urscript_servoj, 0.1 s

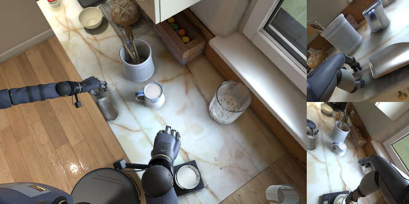R joints 63 120 -42 138 100 -63 29, 331 -387 371, 0 0 -100, 100 0 0, 96, tips 15 -12 123, 21 106 124, 4 106 125, -13 107 122, -28 104 102. L joints 69 24 -104 72 -123 16 -154, 624 15 20, 13 -16 -98, -69 69 -21, 27, tips 15 -25 124, 23 -67 126, 7 -68 125, -10 -40 66, -22 -39 60. Torso joints 855. Camera 218 -422 1102, 35 12 -93, 21 -98 -5
servoj([1.1078, 2.0868, -0.7373, 2.4156, 1.7393, -1.0941, 0.5050]) # right
rq_move(0) # right
set_thumb([0.015, -0.012, 0.123]) # right
set_index([0.021, 0.106, 0.124]) # right
set_middle([0.004, 0.106, 0.125]) # right
set_ring([-0.013, 0.107, 0.122]) # right
set_little([-0.028, 0.104, 0.102]) # right
servoj([1.2051, 0.4117, -1.8084, 1.2532, -2.1490, 0.2779, -2.6912]) # left
rq_move(183) # left
set_thumb([0.015, -0.025, 0.124]) # left
set_index([0.023, -0.067, 0.126]) # left
set_middle([0.007, -0.068, 0.125]) # left
set_ring([-0.010, -0.040, 0.066]) # left
set_little([-0.022, -0.039, 0.060]) # left
set_torso([0.855])

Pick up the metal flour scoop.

servoj([1.1071, 2.0859, -0.7370, 2.4146, 1.7389, -1.0944, 0.5049]) # right
servoj([1.2031, 0.4105, -1.8076, 1.2503, -2.1501, 0.2757, -2.6920]) # left
rq_move(206) # left
set_thumb([0.015, -0.029, 0.124]) # left
set_index([0.023, -0.061, 0.126]) # left
set_middle([0.007, -0.063, 0.125]) # left
set_little([-0.021, -0.039, 0.060]) # left
